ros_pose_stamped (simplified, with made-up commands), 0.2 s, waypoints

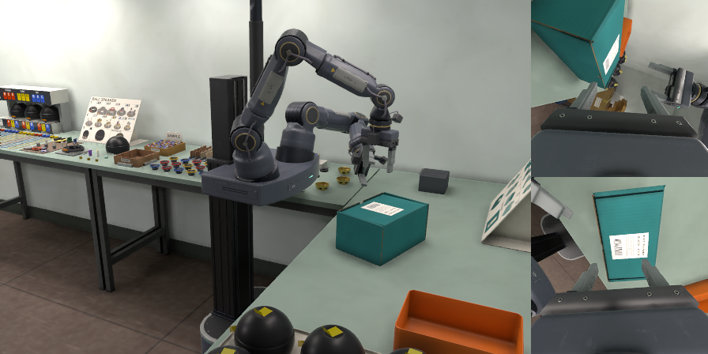R 487 -87 1045, 0 0 -100, 97 -25 0, 80. L 412 36 978, 48 -86 -21, 28 -7 96, 80. Base. Camera 958 -1512 1475, -51 81 -30, 85 53 -1
right_pose: {position: {x: 0.4870, y: -0.0870, z: 1.0447}, orientation: {x: 0.790, y: 0.613, z: 0.001, w: 0.000}}
right_gripper: {position: 0.0796}
left_pose: {position: {x: 0.4123, y: 0.0356, z: 0.9782}, orientation: {x: 0.727, y: 0.273, z: 0.093, w: 0.623}}
left_gripper: {position: 0.0802}
base: {forward: 0.0000, left: 0.0000, turn_left: 0.000}

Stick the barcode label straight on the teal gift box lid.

finished: true
